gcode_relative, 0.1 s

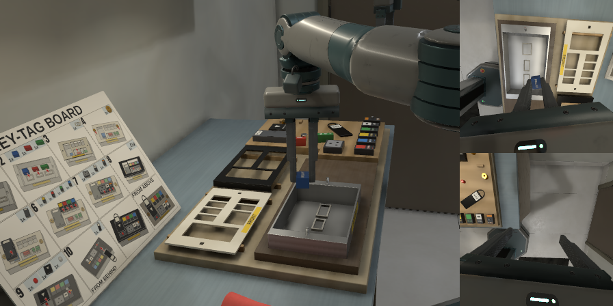R 476 -330 216, 0 0 -100, 0 -100 0, 128. L 480 426 111, 0 -1 -100, 95 32 0, 23. Base. Camera 210 1177 469, 46 -81 -36, -88 -46 -7

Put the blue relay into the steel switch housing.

T1 G91 G1 X-0.1 Y0.4 Z0.2
T2 G91 G1 X-8.9 Y16.1 Z-6.5 A-0.1 B0.1 C-2.8 S9.1
